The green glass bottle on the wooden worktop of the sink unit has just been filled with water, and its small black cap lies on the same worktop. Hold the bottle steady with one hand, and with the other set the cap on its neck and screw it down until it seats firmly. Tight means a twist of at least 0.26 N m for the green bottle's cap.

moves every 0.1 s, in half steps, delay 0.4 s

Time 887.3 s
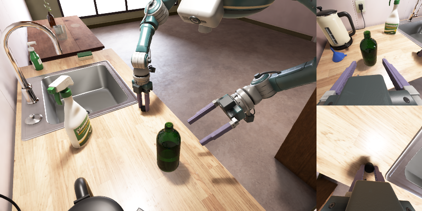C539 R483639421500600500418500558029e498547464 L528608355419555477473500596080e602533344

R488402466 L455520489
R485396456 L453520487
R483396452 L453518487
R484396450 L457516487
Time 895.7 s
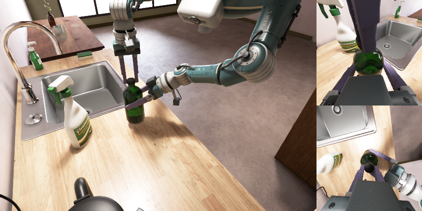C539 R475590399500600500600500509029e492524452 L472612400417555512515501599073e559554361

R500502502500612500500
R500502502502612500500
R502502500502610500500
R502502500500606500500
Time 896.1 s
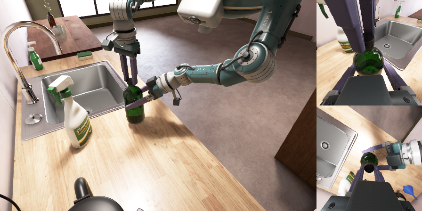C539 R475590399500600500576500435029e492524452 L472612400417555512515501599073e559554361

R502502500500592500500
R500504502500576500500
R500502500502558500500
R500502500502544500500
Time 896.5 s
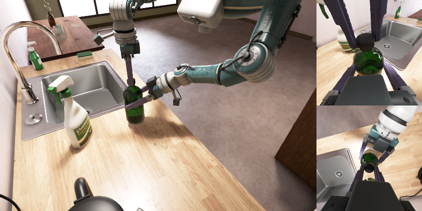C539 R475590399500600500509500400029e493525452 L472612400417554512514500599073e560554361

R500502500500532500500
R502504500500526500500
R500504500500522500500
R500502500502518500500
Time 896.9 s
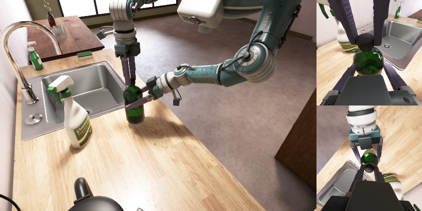C539 R475590400500600500461500408029e493526452 L472612400417554512515500599073e560554361

R500502500502516500500
R500502500500516500500
R502502500500516500500
R500502500500518500500
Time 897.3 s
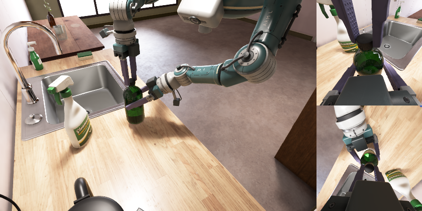C539 R475591400500600500445500416029e493526452 L472612400417555512515500599073e560554361

R500500500500496500500 L500498500500498500500
hold
hold
hold
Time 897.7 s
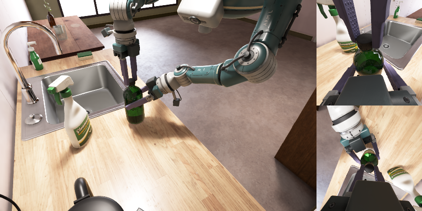C539 R475590400500600500437500422029e493526452 L472612400417555514516500599073e559554360

hold
R500500500500504500500
R500500500500510500500
R498500500500514500500
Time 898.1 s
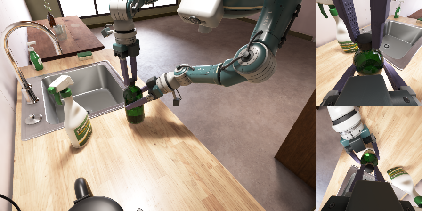C539 R475591400500600500439500421029e493526452 L472612400417555513515500599073e559554361

R498500498500516500500
R498500498500518500500
R500500500500496500500 L500498500500498500500
hold
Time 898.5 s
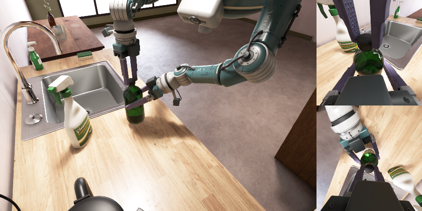C539 R475591400500600500437500423029e493526452 L472612400417555514516500599073e559554361

hold
hold
hold
R500500500500504500500
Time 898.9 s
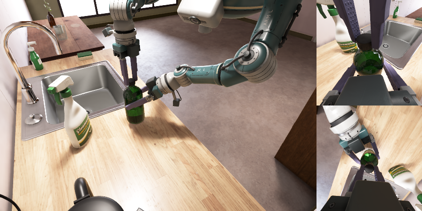C539 R475591400500600500435500424029e493526452 L472612400418555514517500599073e559553360

R500500500500506500500
R500500500500506500500
hold
hold
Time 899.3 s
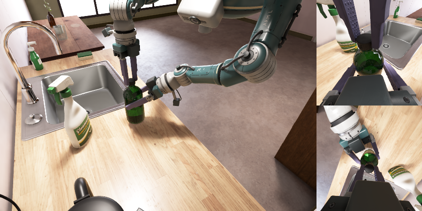C539 R475591400500600500435500424029e493526452 L472612400418555514516500599073e559554360

R498500500500506500500
R498500500500508500500
hold
R500500498500504500515
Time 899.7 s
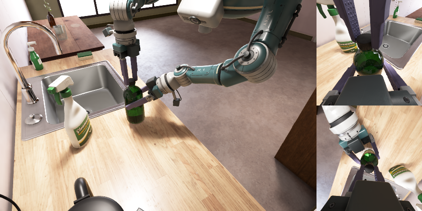C539 R475591400500600500434500425029e493526452 L472612400418555514517500599073e559553360

L500498498500494500500
hold
hold
hold
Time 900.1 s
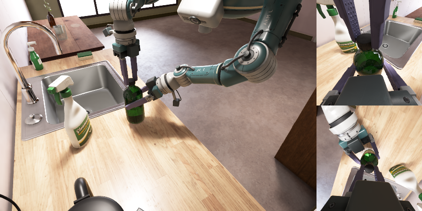C539 R475591400500600500432500427029e493526452 L472612400418555515518500598073e559553360

L500496500500502502500
R498498500500500500536
R498488500
R500476500
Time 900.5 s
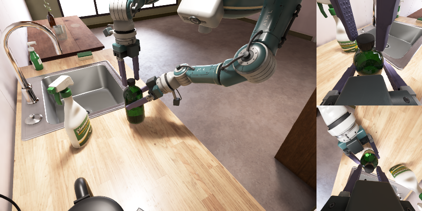C539 R475591400500600500431500427044e493526452 L472612400418555513515500599073e559554361

R500462500
R500452500 L500498498
R498454500 L505498489500498500500
R500466500 L513498475500496500500
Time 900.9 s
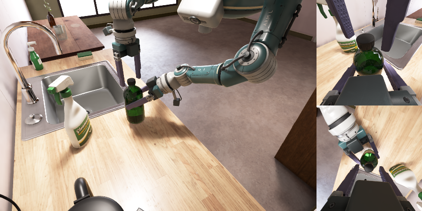C539 R475589400500600500431500427066e493526452 L472612400417555514516500599073e560554361

R500484500 L527498455500490500500
L540498434500484500500
L552498413500480500500
L555496404500478502500e562484465
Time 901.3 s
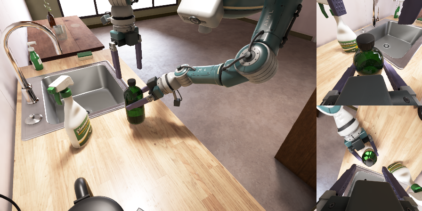C539 R475580400500600500431500427080e491522453 L473612399417555513515500599073e560554360

L560498398500476502500e564478467
L560498396500476502500e562476471
R500500500 L562498396500474500500
L560498398500476500500
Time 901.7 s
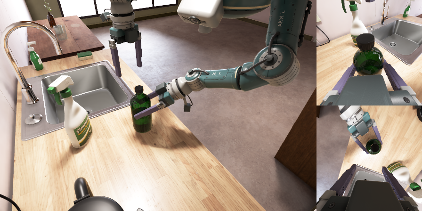C539 R475579400501600500431500427080e491521453 L482612385417555504504500600073e569553355

L555502410500478500500
L547510421498480500500
L535518444498484500500
L522522464500488502500
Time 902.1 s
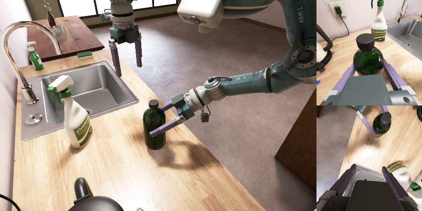C539 R475579400501600500431500427080e491521453 L495612364417555489487500599073e582548349

L510522483
L503520494500496500500
L500512498
L500506500
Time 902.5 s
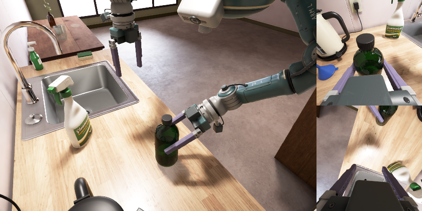C539 R475579400500600500431500427080e491521453 L503615350419554479475500597073e590545347

hold
hold
L500498500
hold
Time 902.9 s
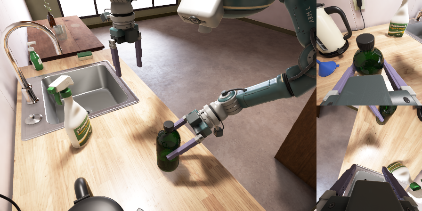C539 R475579400500600500431500427080e491521453 L504618348419554477472500596073e590547349

L500498500
hold
L500500500500500500510
hold
